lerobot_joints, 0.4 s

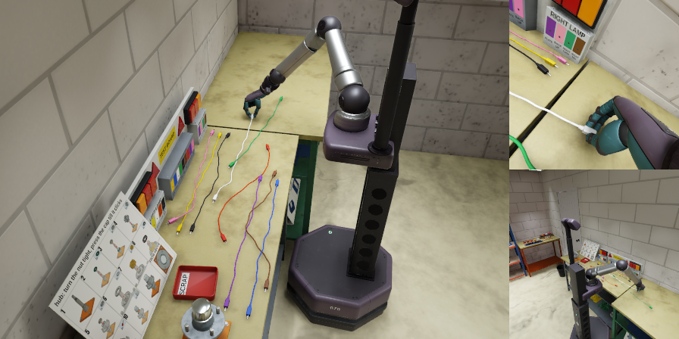R joints 62 60 29 91 31 14 -79, 538 -274 882, 0 11 -99, 100 4 0, 6, tips 13 35 124, 24 55 126, 5 57 125, -10 43 56, -22 41 51. Torso joints 767. Base. Camera 66 1605 2070, 19 -76 -62, -97 -24 0
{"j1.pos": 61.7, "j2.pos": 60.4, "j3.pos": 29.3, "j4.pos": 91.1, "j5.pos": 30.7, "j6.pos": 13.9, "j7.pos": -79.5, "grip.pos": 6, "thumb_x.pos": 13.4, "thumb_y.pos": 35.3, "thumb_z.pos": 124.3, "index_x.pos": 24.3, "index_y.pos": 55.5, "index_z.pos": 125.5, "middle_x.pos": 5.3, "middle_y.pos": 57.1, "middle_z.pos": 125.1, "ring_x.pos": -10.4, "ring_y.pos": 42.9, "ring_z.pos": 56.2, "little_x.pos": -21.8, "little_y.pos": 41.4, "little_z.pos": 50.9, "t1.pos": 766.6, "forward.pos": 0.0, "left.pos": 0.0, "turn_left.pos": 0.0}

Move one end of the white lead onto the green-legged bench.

{"j1.pos": 62.0, "j2.pos": 61.8, "j3.pos": 29.1, "j4.pos": 89.4, "j5.pos": 30.2, "j6.pos": 14.4, "j7.pos": -80.0, "grip.pos": 0, "thumb_x.pos": 21.4, "thumb_y.pos": 80.6, "thumb_z.pos": 97.5, "index_x.pos": 18.5, "index_y.pos": 32.0, "index_z.pos": 113.6, "middle_x.pos": 5.1, "middle_y.pos": 35.5, "middle_z.pos": 112.9, "ring_x.pos": -10.7, "ring_y.pos": 43.2, "ring_z.pos": 56.1, "little_x.pos": -21.4, "little_y.pos": 41.5, "little_z.pos": 50.9, "t1.pos": 766.6, "forward.pos": 0.0, "left.pos": -0.1, "turn_left.pos": 0.0}
